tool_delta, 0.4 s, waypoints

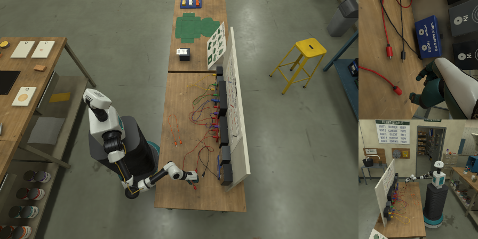R 37 1470 255, 22 87 -45, 89 0 45, 19, tips 15 23 125, 15 70 125, 6 44 74, -10 40 66, -21 39 60. Base. Camera 1562, -4 88 47, 100 5 0

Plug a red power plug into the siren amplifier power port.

R512496565503460503501t500500500i500500500m500500500r500500500l501500499 B500500500
